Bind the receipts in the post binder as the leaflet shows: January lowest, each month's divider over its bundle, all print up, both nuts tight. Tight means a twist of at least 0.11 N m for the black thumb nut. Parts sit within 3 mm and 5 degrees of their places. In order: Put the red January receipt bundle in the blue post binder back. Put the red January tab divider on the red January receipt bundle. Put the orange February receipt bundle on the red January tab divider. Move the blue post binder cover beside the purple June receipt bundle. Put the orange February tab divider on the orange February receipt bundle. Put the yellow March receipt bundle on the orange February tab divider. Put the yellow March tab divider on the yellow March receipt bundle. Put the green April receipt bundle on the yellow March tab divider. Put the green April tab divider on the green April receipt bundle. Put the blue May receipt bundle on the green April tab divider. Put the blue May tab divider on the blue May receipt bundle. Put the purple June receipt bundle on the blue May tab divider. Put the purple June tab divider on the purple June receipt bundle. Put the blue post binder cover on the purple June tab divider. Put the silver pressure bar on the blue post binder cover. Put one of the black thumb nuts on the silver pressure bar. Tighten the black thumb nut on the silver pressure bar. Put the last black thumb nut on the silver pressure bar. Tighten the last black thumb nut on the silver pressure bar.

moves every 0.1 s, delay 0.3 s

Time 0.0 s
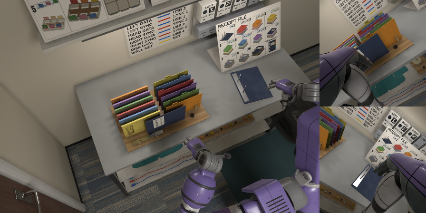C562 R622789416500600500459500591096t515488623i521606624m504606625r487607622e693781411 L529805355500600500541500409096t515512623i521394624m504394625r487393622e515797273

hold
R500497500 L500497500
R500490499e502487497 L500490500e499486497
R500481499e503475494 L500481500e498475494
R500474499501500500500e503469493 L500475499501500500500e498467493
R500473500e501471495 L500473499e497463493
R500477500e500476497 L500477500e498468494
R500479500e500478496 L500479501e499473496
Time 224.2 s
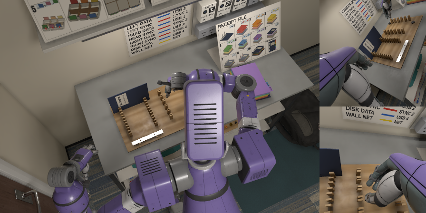C562 R493818439477595477505524597013t515533625i524562626m507561625r490540566e581773420 L417786336500600500478500402096t515512623i521394624m504394625r487393622e423800278

R449492507505487502500
R449492509505487502500
R450493510505487503500
R450494512504487503500
R453497513504489503500e458492483
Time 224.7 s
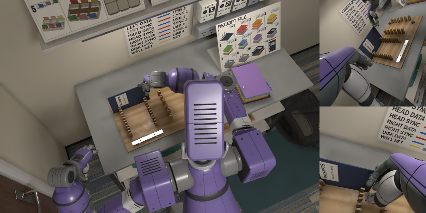C562 R469814439480596480481517597013t515533625i524562626m507561625r490540566e559770419 L417786336500600500478500402096t515512623i521394624m504394625r487393622e423800278

R466506510503492503500e469496486
R482514506502496502500e482502492
R494513503e494506497
R499504502501500501500
R500500501
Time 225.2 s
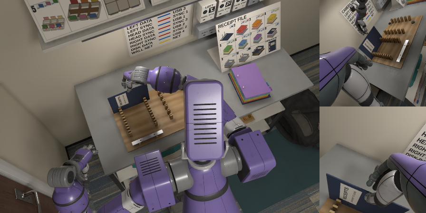C562 R444813444481596481459510591013t515533625i524562626m507561625r490540566e537767410 L416786336500600500478500402096t515512623i521394624m504394625r487393622e423800277

hold
hold
hold
R501501501
hold
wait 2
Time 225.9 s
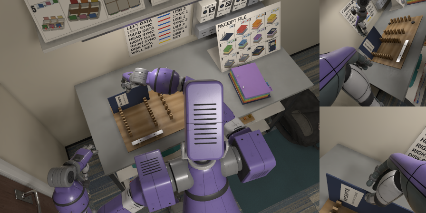C562 R443816445480596482459508591013t515533625i524562626m507561625r490540566e536769410 L417786336500600500478500402096t515512623i521394624m504394625r487393622e422800278

R500507501t500503499i499498499
R499513501499500500500t500508498i499496499m500498499r500500499
R499516500t500502499i500499499m499500500r500500501
R499514500t500506498i500498499m500498499r500500499
R500509500t501509497i499496499m500496499r500500497
Rt501512496i499494499m500494498r500500497
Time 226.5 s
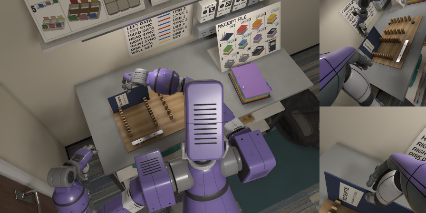C562 R443818445480596482459509591010t515535624i523560625m507561625r490540565e535770409 L417786336500600500478500402096t515512623i521394624m504394625r487393622e422800278

Rr500500497
Rr500500497
Rt501505499m500499500
Rt500502500i500499500r500500497
Rt501506498i499497499m500498499r500501497
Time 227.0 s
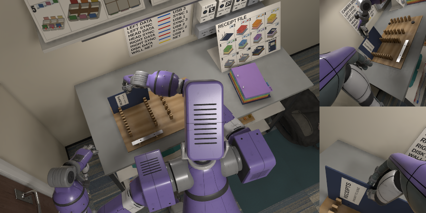C562 R443822445480596481459509591000t515542622i523556624m506557623r490540563e535772409 L417786336500600500478500402096t515512623i521394624m504394625r487393622e422800278

Rt501513495i499494498m499495498
Ri499493497r500501498
Rt502514494i499493497m500494498r500501498
R500494501
R500484501i499493498r500501499
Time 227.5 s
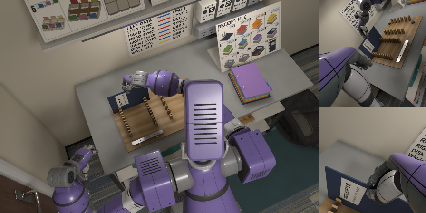C562 R443822445480596481459509591000t515542622i523556624m506556624r490541558e535772409 L417786336500600500478500402096t515512623i521394624m504394625r487393622e422800278

R500472500499500500500
R500463500i499492497m499494497
R503463492499501499500
R509472478499504499500
R515483466500508500500
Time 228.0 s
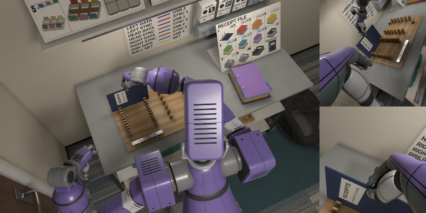C562 R443814445480596481459510591000t516543622i523556625m507556624r490543556e535769409 L416786336500600500478500402096t515512623i521394624m504394625r487393622e422800278

R519491460500512500500
R518495463500514500500
R513497474499513499500
R508498485499510499500
hold
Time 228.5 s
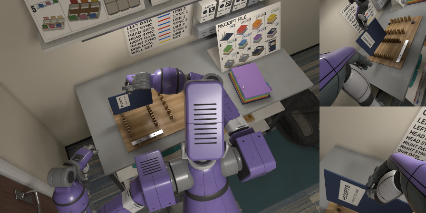C562 R450803431478596483472510595000t516543622i524556624m506556624r490543556e543761413 L417786336500600500478500402096t515512623i521394624m504394625r487393622e422800278

R500500498
hold
hold
hold
hold
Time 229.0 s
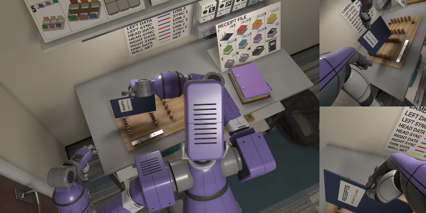C562 R452802426476596486483510598000t516543622i524556624m506556624r490543556e544759414 L417786336500600500478500402096t515512623i521394624m504394625r487393622e422800278

B500497500
B501493500
B501488500
B502484500
B502479500
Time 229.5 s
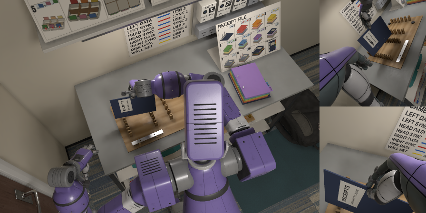C562 R453802426477596486483510598000t516543622i524556624m506556624r490543556e544759414 L417786336500600500478500402096t515512623i521394624m504394625r487393622e423800278

B502475500
B502471500
B503469500
B504466501
B504464501
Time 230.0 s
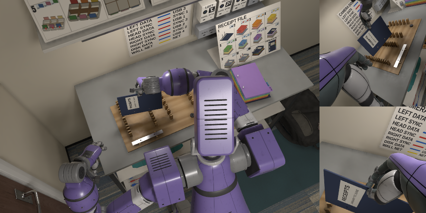C562 R463802430477596486483510598000t516543622i524556624m506556624r490543556e553759417 L427786340500600500478500402096t515512623i521394624m504394625r487393622e431800281

B503462500
B503462500
B504462500
R500500500 B504463500
B503465500
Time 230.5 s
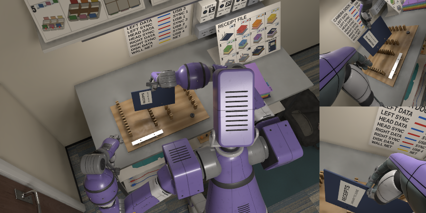C562 R480802438477596485482511598000t516543622i524556624m506556624r490543556e570759425 L444786348500600500478500402096t515512623i521394624m504394625r487393622e448800289

B503466501
Rt501513495i498491497m500493497 B503467501
B503471500
B502475500
B502479500
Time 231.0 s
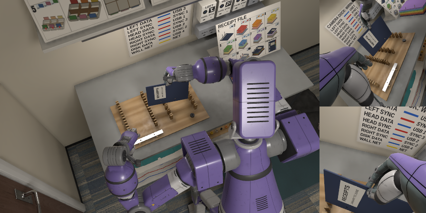C562 R498802445477596485482510598000t516543622i524556624m506556624r490543556e588759433 L462786355500600500479500402096t515512623i521394624m504394625r487393622e467800296

B502482500
Rt502515494m499492496 B501487500
B501492500
hold
hold
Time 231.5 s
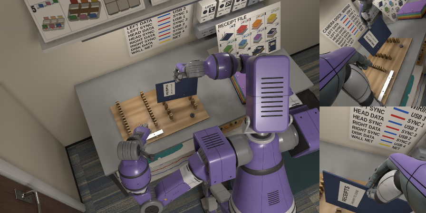C562 R509802450477596485482510598000t515542623i524555625m507556624r490543556e600759438 L473786360500600500479500402096t515512623i521394624m504394625r487393622e479800301

hold
hold
hold
R514501499497503500500
R529503498493507500500
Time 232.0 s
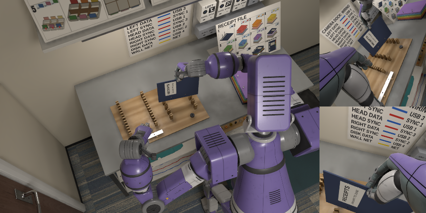C562 R510803450477596485482510598000t516543623i524555625m507556624r490543556e601759439 L474786360500600500479500402096t515512623i521394624m504394625r487393622e480800302

R544505498490510500500
R552506497488511500500
R557507497486513500500
R558507497484514500500
R559507496484515501500
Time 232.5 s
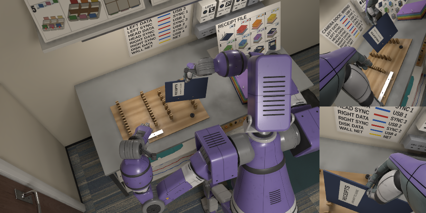C562 R523804450475594478493521598000t516543623i524555625m507556624r490543556e610760442 L474786361500600500479500402096t515512623i521394624m504394625r487393622e480800302

R558507496484515502500
R559509497483515504500
R559510498483516505500
R555511500484516505500
R553512501484516506500
